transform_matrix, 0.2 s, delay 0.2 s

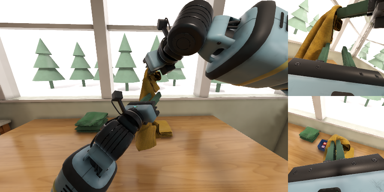R 634 -58 470, 90 23 -38, 36 -88 31, 4. L 599 -61 374, 76 -56 32, -64 -73 24, 36. Base. Head -3 15. Camera 234 -5 472, 96 -5 -26, -5 -100 0
right matrix: 0.259 0.358 0.897 0.634 0.413 -0.881 0.232 -0.058 0.873 0.310 -0.376 0.470; gripper: 0.004
left matrix: -0.096 -0.642 0.760 0.599 0.392 -0.727 -0.564 -0.061 0.915 0.244 0.322 0.374; gripper: 0.036
base: 0.000 0.000 0.000
head: -0.051 0.261

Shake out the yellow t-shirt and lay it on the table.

right matrix: 0.258 0.358 0.897 0.634 0.412 -0.881 0.233 -0.058 0.874 0.310 -0.375 0.470; gripper: 0.006
left matrix: -0.096 -0.642 0.761 0.615 0.392 -0.726 -0.564 -0.064 0.915 0.244 0.321 0.376
